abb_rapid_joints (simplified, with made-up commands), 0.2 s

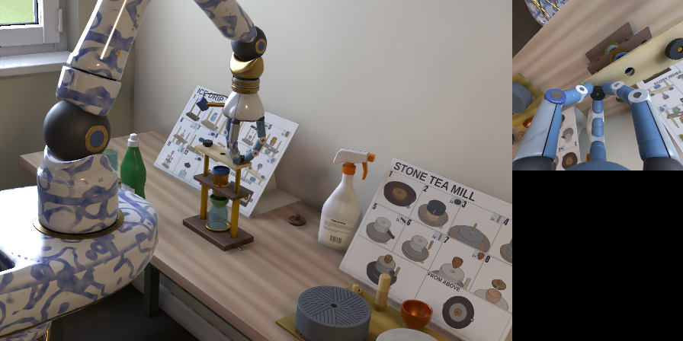R joints -9 20 -4 112 2 48 -23, 471 34 918, 0 0 -100, 90 44 -1, 17, tips 0 -16 147, 15 8 147, -14 8 146. Torso joints 495. Base. Camera -457 -982 1441, 64 67 -37, 74 -67 8
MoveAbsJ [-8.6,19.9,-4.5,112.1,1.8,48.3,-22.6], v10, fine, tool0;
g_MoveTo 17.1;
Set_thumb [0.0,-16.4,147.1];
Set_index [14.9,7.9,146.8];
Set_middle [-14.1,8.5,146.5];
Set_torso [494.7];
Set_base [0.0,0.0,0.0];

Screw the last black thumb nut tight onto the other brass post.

MoveAbsJ [-15.3,20.2,-12.3,112.5,5.2,47.8,1.8], v200, fine, tool0;
g_MoveTo 2.2;
Set_thumb [0.0,-6.0,142.4];
Set_index [2.6,2.0,141.1];
Set_middle [-4.1,0.8,140.6];
Set_torso [495.8];
